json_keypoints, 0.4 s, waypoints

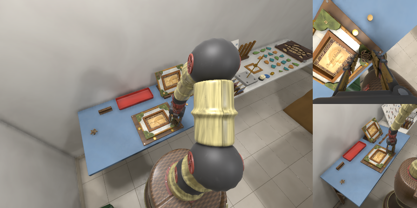R 356 -191 56, 0 0 -100, -77 -64 0, 47. Base. Camera 38 151 899, 50 -30 -81, -52 -86 0
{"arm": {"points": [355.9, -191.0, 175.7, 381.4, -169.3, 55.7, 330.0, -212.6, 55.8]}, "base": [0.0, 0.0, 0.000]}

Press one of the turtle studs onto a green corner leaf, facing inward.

{"arm": {"points": [356.1, -191.0, 175.3, 385.3, -166.0, 55.2, 326.1, -215.8, 55.4]}, "base": [0.0, 0.1, 0.000]}
